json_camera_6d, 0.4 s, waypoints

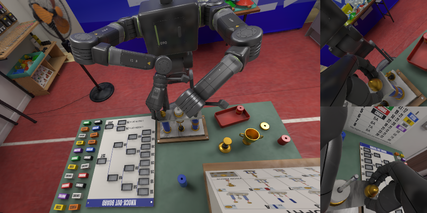R 10 32 695, 19 58 80, -49 76 -43, 31, tips 15 24 124, 24 70 125, 6 69 125, -10 40 66, -21 39 60. L 158 17 673, 18 57 80, -17 82 -55, 32, tips 15 -23 125, 24 -70 125, 7 -70 125, -10 -40 66, -22 -39 59. Base. Camera 1641, -18 -58 -80
{"right": {"position": [0.010, 0.032, 0.695], "rotation": [0.850, 0.312, -0.424, -0.492, 0.756, -0.431], "gripper": 0.031, "thumb": [0.015, 0.024, 0.124], "index": [0.024, 0.070, 0.125], "middle": [0.006, 0.069, 0.125], "ring": [-0.010, 0.040, 0.066], "little": [-0.021, 0.039, 0.060]}, "left": {"position": [0.158, 0.017, 0.673], "rotation": [0.969, 0.039, -0.244, -0.171, 0.818, -0.548], "gripper": 0.032, "thumb": [0.015, -0.023, 0.125], "index": [0.024, -0.070, 0.125], "middle": [0.007, -0.070, 0.125], "ring": [-0.010, -0.040, 0.066], "little": [-0.022, -0.039, 0.059]}, "base": [0.000, 0.000, 0.000]}

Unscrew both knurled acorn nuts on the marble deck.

{"right": {"position": [0.010, 0.032, 0.695], "rotation": [0.897, 0.233, -0.375, -0.401, 0.786, -0.471], "gripper": 0.021, "thumb": [0.015, 0.027, 0.124], "index": [0.024, 0.063, 0.125], "middle": [0.006, 0.063, 0.125], "ring": [-0.010, 0.040, 0.065], "little": [-0.021, 0.039, 0.060]}, "left": {"position": [0.158, 0.016, 0.673], "rotation": [0.981, -0.040, -0.191, -0.078, 0.815, -0.575], "gripper": 0.021, "thumb": [0.014, -0.027, 0.125], "index": [0.024, -0.063, 0.125], "middle": [0.007, -0.061, 0.126], "ring": [-0.010, -0.040, 0.066], "little": [-0.021, -0.039, 0.059]}, "base": [0.000, 0.000, 0.000]}
